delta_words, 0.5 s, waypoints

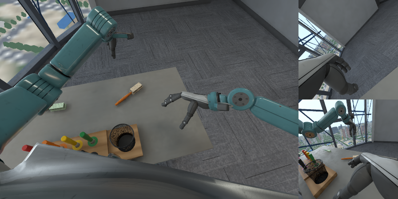R 91 469 210, -64 64 -43, -51 6 86, 96, tips 15 -9 124, 21 103 125, 4 102 125. L -171 426 512, -8 100 1, 26 3 -96, 48, tips 15 -17 124, 21 -79 126, 4 -81 125. Base. Head 10 60. Camera 616, 0 86 51, 100 0 0

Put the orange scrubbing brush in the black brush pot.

R right 185 up 33 away 65 tipaway 11 cw 12 tipright 22t500500500i500500500m500500500 L right 103 down 117 near 76 tipnear 4 ccw 29 tipleft 4 open 2t500503500m500502500 B500500500
